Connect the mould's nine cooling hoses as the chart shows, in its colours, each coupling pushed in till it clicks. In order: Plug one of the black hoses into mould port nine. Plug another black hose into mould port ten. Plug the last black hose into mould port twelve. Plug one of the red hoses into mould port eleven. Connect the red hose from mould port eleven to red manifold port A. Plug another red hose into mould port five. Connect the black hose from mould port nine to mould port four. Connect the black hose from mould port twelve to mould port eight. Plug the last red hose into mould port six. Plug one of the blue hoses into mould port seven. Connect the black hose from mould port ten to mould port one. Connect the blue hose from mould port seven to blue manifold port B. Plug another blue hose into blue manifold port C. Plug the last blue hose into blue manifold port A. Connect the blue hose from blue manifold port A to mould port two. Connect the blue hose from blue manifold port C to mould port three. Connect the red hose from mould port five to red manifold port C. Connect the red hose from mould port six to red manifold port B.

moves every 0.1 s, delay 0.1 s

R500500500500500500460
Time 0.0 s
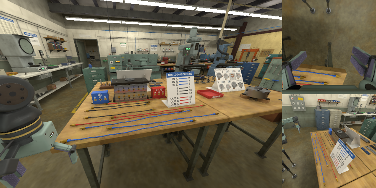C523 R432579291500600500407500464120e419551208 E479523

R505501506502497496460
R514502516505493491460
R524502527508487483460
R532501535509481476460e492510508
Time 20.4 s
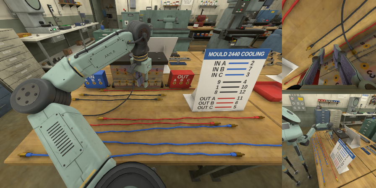C541 R503576357509599513424498564026e430549299 E486541

R514502496500518500500
R513502495500519500500e506505509
R513503495499519500500e506505509
R514503496499518500500e507505510
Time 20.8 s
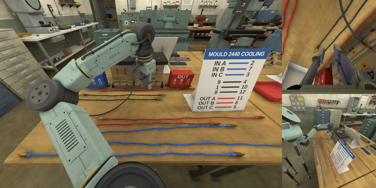C541 R509577355512599510444499583026e433552303 E486541

R514503496500518500500e507502508
R513502495500518500500e506494503
R513502495500518500500e507493503
R513502496500518500500e508498507
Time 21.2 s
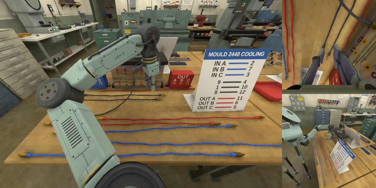C541 R515578353514599505469499595026e435552306 E486541

R514505496499518500500
R513508496499517500500
R510514496500514500500
R505520498500508500500
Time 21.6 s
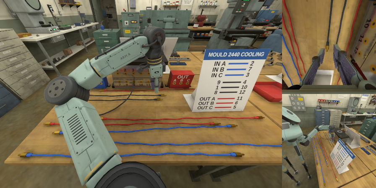C541 R521580351514599501495500600026e439554310 E486541

R502519499
R500510500
R500502500
hold
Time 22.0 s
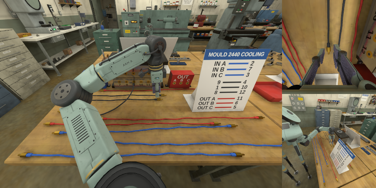C541 R522587351514599499502500600026e439559311 E486541

hold
R500508500500499500500e498500498
R500517499500498500500
R500521499
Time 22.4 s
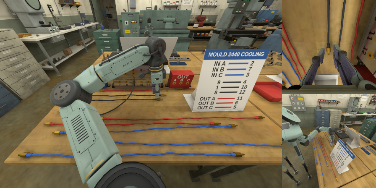C541 R522589351514599500501500600026e438558311 E486541

R500520500500499500500
R500517500
R499513500
R499506500
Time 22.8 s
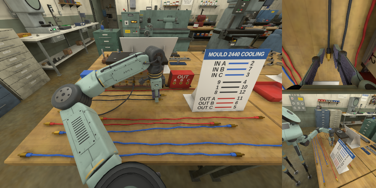C541 R522597351514599500500500600026e437563311 E486541

hold
R499505500499500500474
hold
hold
